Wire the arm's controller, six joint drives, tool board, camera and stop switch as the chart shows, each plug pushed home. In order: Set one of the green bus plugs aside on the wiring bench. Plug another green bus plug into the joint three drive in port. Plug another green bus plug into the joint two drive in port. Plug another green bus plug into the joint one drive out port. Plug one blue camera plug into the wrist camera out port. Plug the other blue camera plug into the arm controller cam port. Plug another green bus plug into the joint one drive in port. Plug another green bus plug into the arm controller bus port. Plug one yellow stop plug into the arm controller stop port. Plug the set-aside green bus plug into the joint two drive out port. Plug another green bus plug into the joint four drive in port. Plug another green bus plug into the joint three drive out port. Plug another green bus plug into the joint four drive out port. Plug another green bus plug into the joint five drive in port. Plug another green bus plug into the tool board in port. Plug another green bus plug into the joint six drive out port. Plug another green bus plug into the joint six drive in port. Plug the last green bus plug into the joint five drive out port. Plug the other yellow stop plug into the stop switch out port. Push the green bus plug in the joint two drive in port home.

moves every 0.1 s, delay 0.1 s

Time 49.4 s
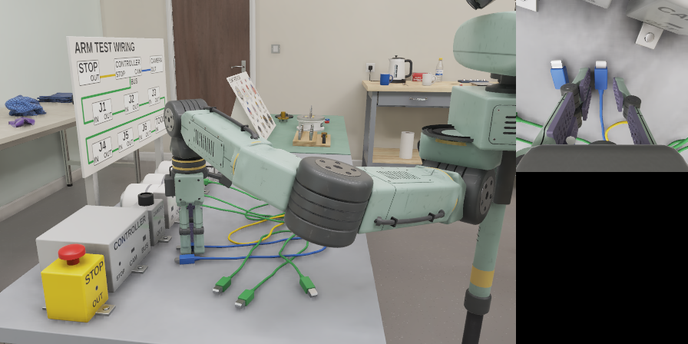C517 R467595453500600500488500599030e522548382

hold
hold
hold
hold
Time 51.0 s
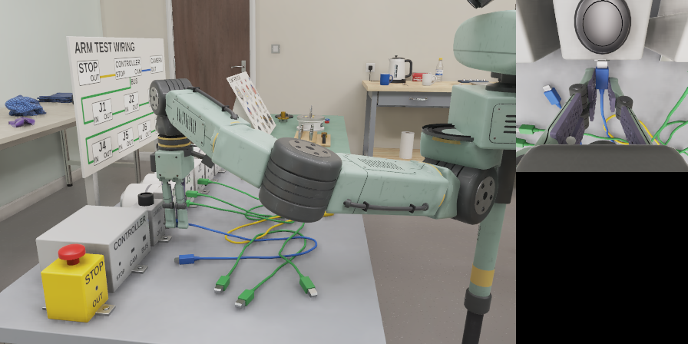C517 R459587462500600500515500599015e514545393

hold
R500500500
hold
R499500500
R497501501500499501500
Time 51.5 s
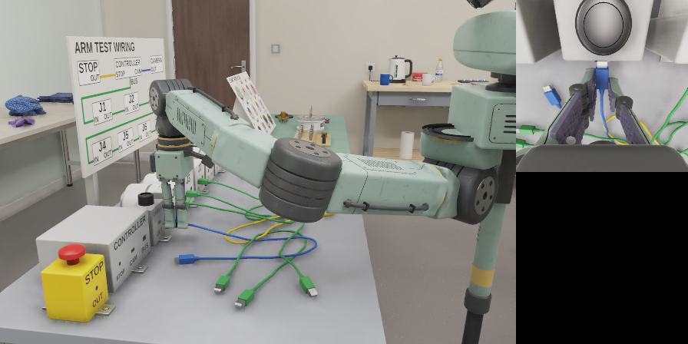C517 R459587462500600500515500599015e514545393

R495501501
R494500502500500501500
R494500501
R494500501
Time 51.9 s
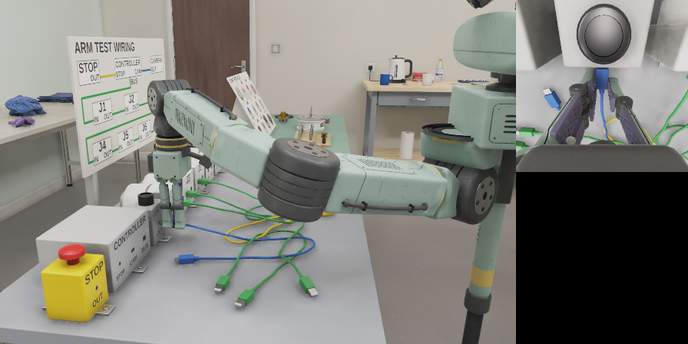C517 R457587463499600500514500599015e513545394

R493500501
R493501501
R492501501
R490501502
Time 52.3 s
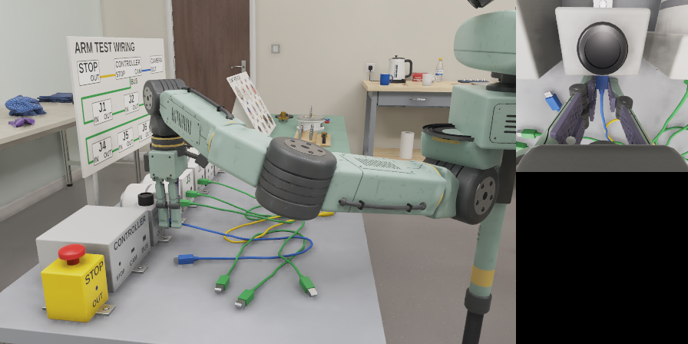C517 R455587463500600500515500599015e512545396

R489501502
R492501501
R493501501
R496501501
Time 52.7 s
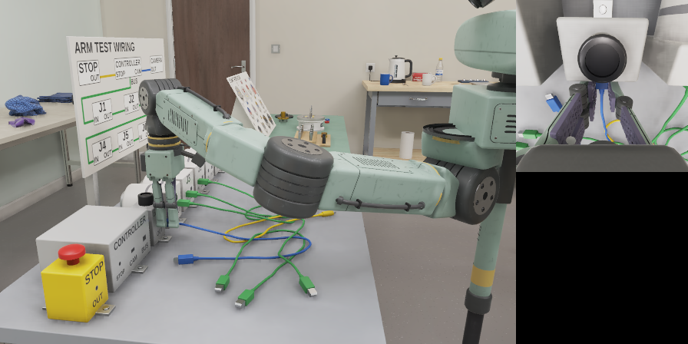C517 R454587463501600499515500599015e511545397

R499501500
R500501500
R501501500
hold
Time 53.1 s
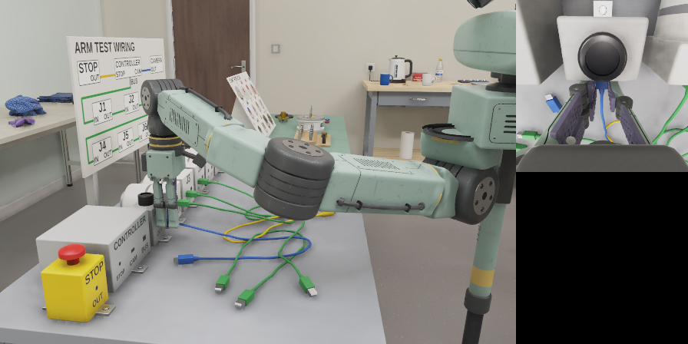C517 R454587463499600500514500599015e512545396

hold
R501501500500500500515
hold
hold
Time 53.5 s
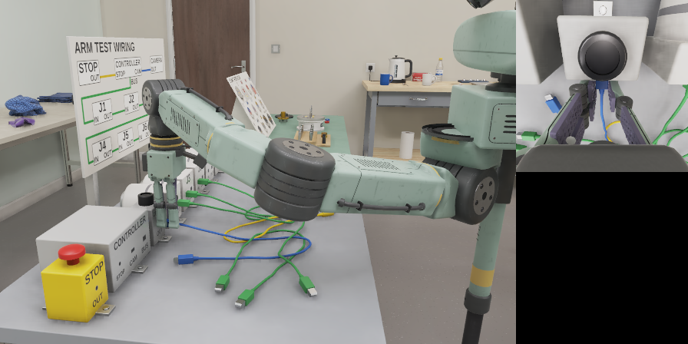C517 R454587463498600500514500599016e512545396

hold
hold
hold
R500496500
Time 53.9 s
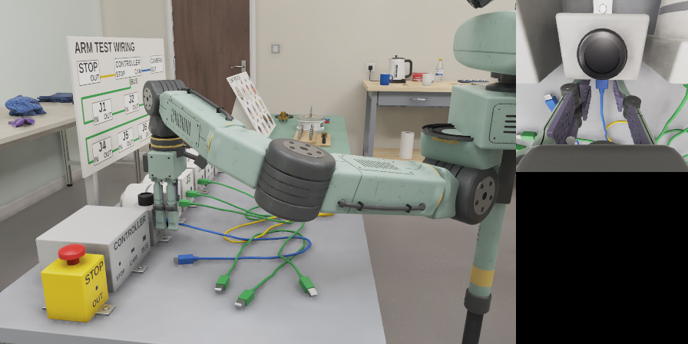C517 R454587463499600500514500599030e512546396

R503489499
R510482497e506487496
R521478493500499500500e514479488
R527480484500496500500e522475479
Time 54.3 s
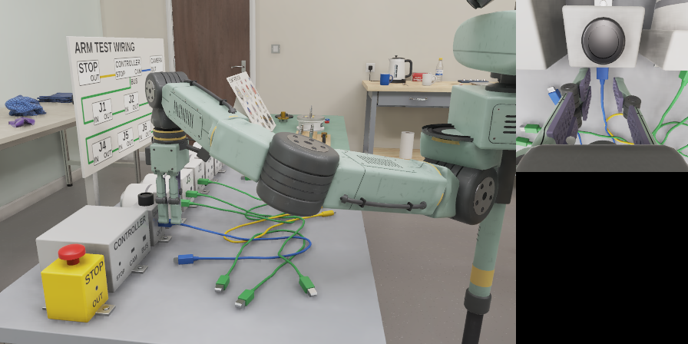C517 R457582462498600500514500599030e513543395

R525492470500489499500e526485471
R518503460500483498500e528495467
R511510459501482498500e524502471
R507510464500485499500
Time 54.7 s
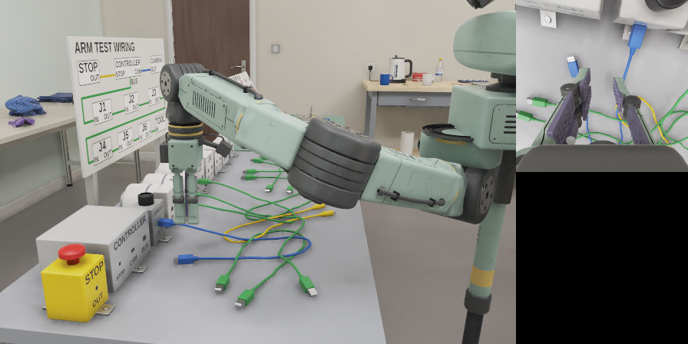C517 R466580450499600500497500600030e523537384

R505508473500490499500
R502505482500494499500
R501503491
hold
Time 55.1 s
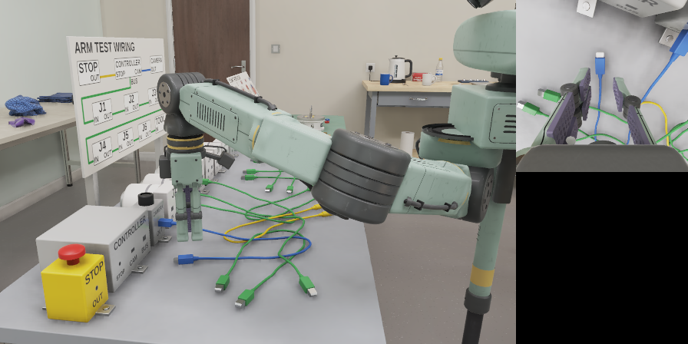C517 R468583440500600500484500599030e530539377

hold
R500508500
R500516500
R500523500
